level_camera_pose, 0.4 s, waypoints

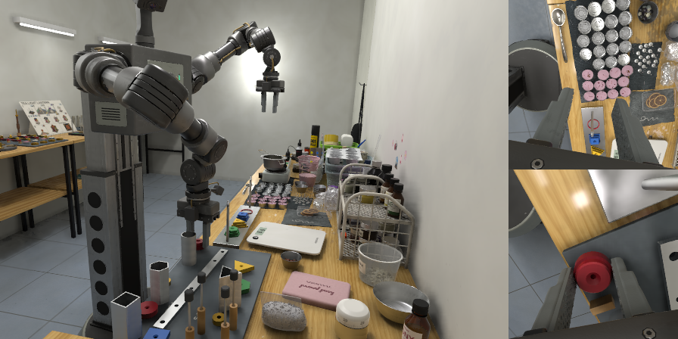R -143 430 885, 0 100 0, 93 0 -37, 37. L 66 91 1444, 0 100 0, 87 0 -49, 40. Base. Camera 461, 1 24 97, 100 -4 0
R464608471500600500593500463037 L517523611500600500587500451040 B500500500

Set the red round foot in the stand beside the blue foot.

R467592478500600500593500463000 L516523611500600500587500451040
